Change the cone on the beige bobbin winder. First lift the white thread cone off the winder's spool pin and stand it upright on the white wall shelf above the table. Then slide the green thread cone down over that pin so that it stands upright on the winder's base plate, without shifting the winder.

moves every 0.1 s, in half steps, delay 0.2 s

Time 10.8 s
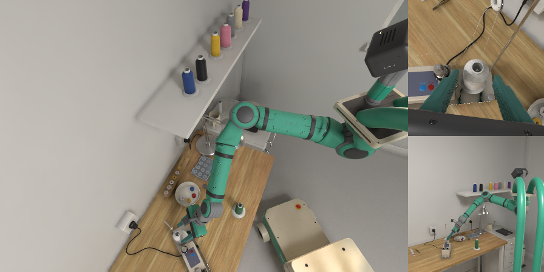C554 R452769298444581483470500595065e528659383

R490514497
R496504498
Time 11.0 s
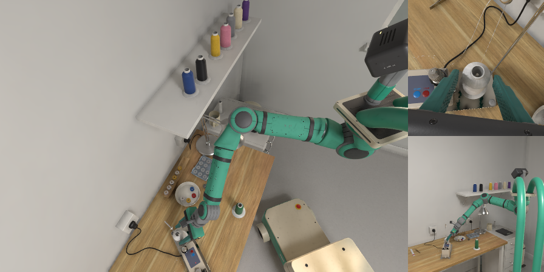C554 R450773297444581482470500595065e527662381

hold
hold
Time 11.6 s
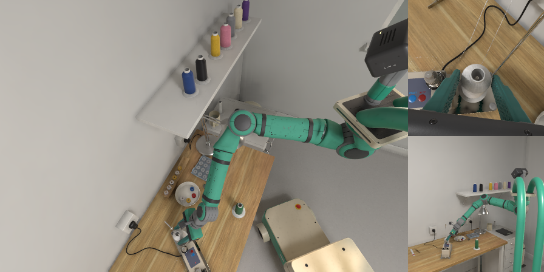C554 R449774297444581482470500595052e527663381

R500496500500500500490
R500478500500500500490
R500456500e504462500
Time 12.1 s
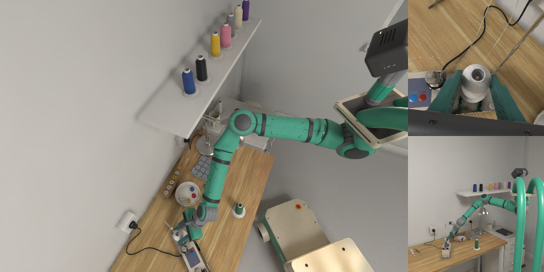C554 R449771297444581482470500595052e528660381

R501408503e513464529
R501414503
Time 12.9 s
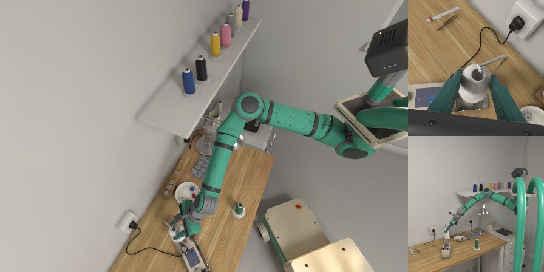C554 R449745297444581483470500595052e531646387

hold
hold
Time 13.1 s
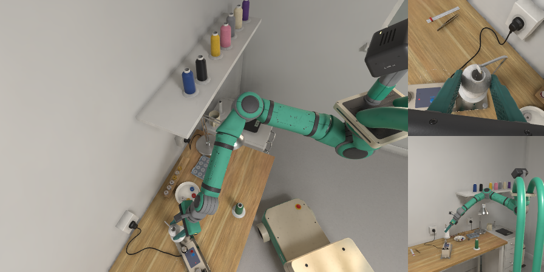C554 R449745297444581482470500595052e531646387

hold
R521500508
R542498514e507500530
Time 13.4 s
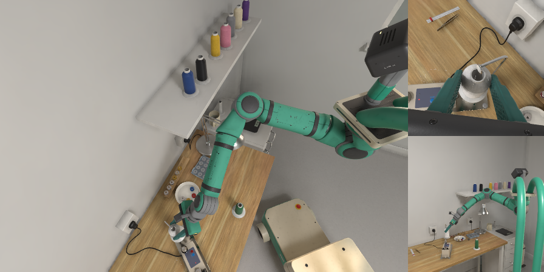C554 R449745297444581482470500595052e531646387

R559484520e513500546
R564468520e518488549
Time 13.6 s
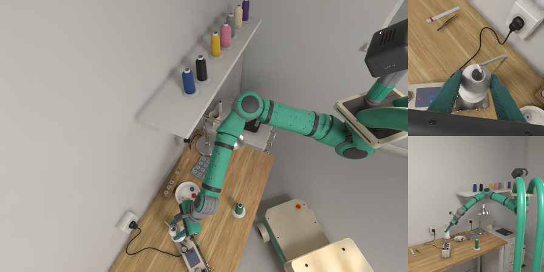C554 R452745298444581483470500595052e532646390

R544436515e518486545
R518412504e515494537
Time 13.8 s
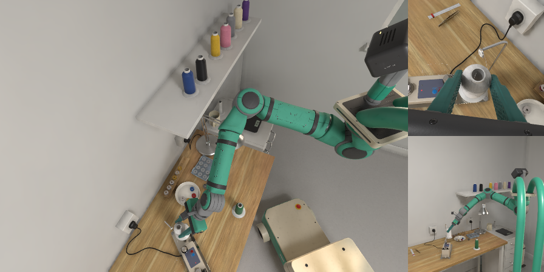C554 R459743300444581482470500595052e534645395

R504400502e514490527
R500396500e512490521
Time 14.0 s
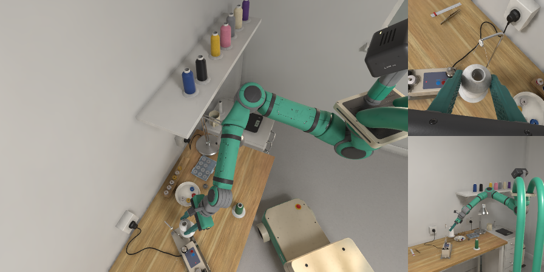C554 R463735302444581483470500595052e536644399

R498396499e510488516
R497398501e507494512
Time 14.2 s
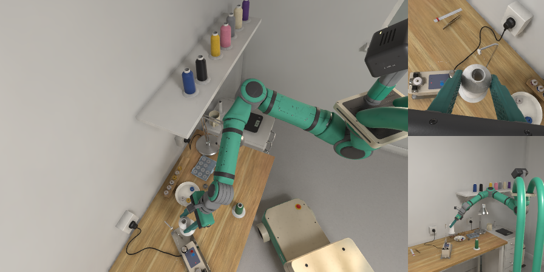C554 R463725302444581483470500595052e537643402

R498398504e506494510
R497400505e510484507
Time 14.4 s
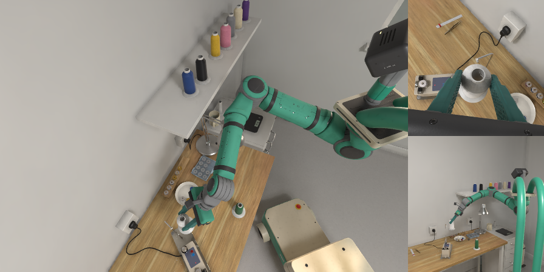C554 R463714301444581483470500595052e538642403

R496398509498500504500e507492508
R495398515e510488512
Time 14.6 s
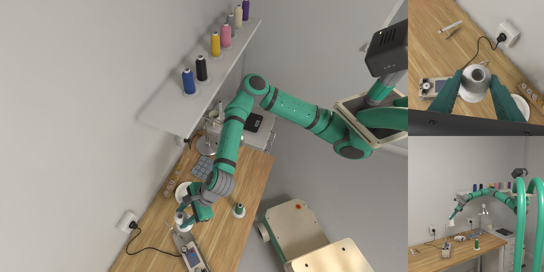C554 R463703302444581482470500595052e539640404

R493398519499502506500e508492511
R493396519498500508500e506494510
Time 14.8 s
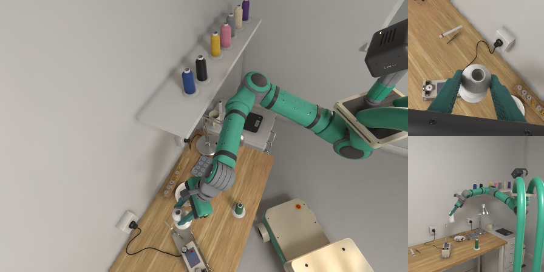C554 R462692303443580482470500595052e540639406

R491398522498500508500
R493396523496500507500e508486506
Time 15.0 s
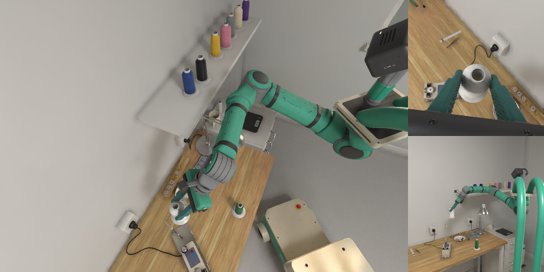C554 R461682305442579482470500596052e541639406

R494398522497500505500e504494502
R490400524498502508500
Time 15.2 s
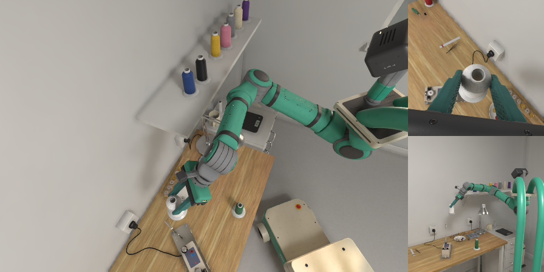C554 R461671308440578481470500595052e542637407

R491398522498502508500e504482495
R493396523498500508500e500488491
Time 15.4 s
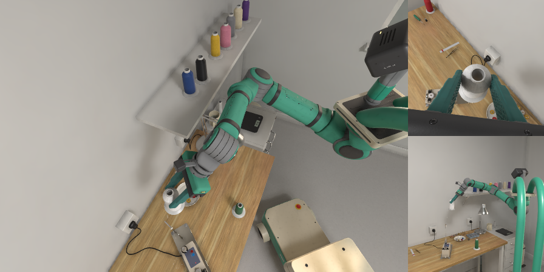C554 R460660310439577480470501595052e542636407

R491398522498500508500
R491398522498500508500e504478487
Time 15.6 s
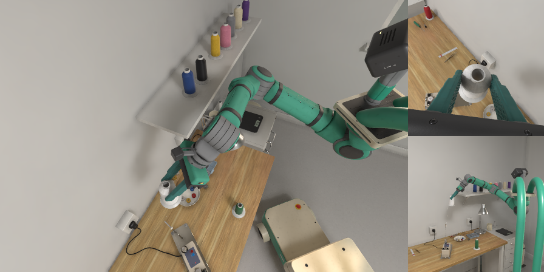C554 R459649312437575480470501595052e542635406

R492398521498500508500e498482481
R491400522498502508500
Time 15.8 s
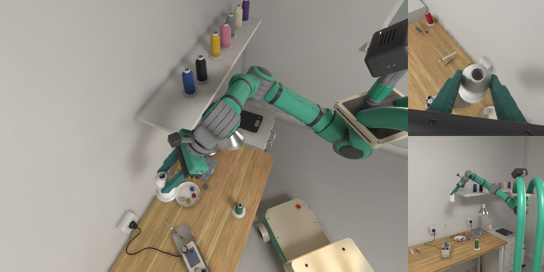C554 R458639315435574480470500595052e543632405

R493398523498502508500
R493396523498500508500
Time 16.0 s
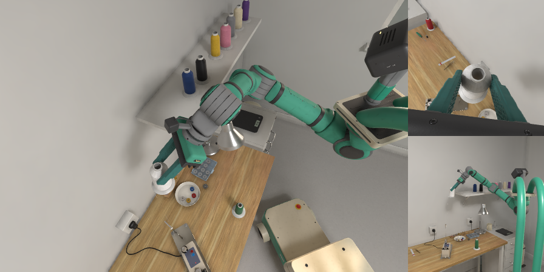C554 R457628317434572479470500595052e543629402

R493396523498500508500e510464476
R493396523498502508500e504472469
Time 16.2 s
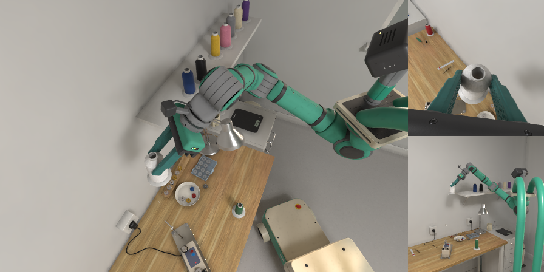C554 R456618319433571479470500595052e545624400

R492398525496502509500e509468469
R495400529497502510500e507470468
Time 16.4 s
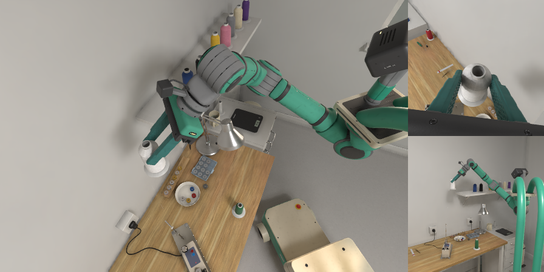C554 R456607322431569478470500595052e545621396

R497412547498504508500e503482475
R501434567500508504500e499494488
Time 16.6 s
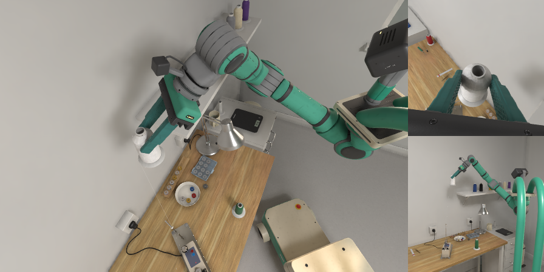C554 R455596325430567478470501595052e546618393

R508478597501516498500e506504521
R514522616503524490500
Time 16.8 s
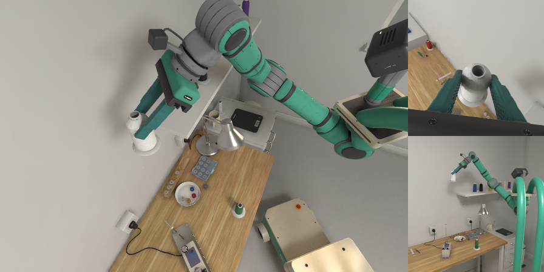C554 R455587330428566478471501596052e546616391

R518552627503528486500
R522568620503526484500
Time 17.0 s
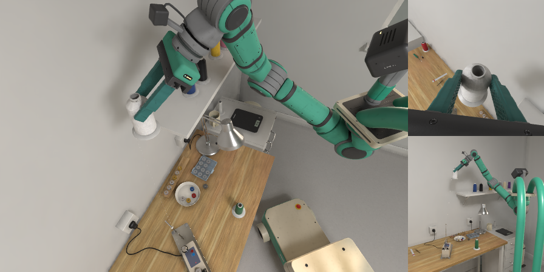C554 R456587341428567483478500598052e547618396

R522574620503524484500
R524572619501524485500e530524584
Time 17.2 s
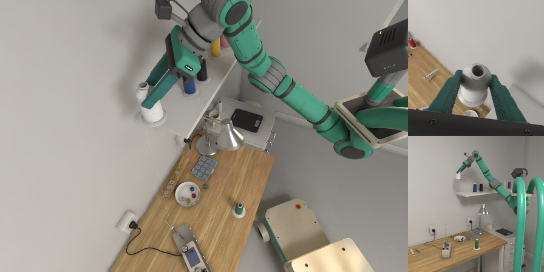C554 R458593354430571491488501599052e548621404

R522574618499526484500e545514586
R523578612499524484500e549514582
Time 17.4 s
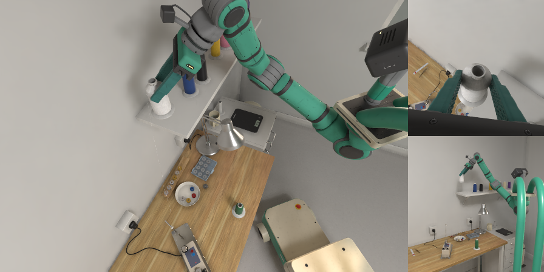C554 R461600367433575498496500600052e551625413

R517586584499516488500e536530571
R513586555501510494500e537530565
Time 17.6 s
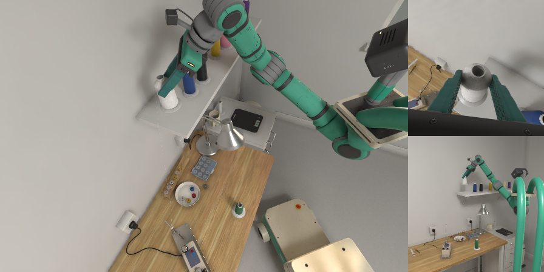C554 R463609379438578504506500600052e556626422

R505572527500506496500e526524546
R504548511e512520526
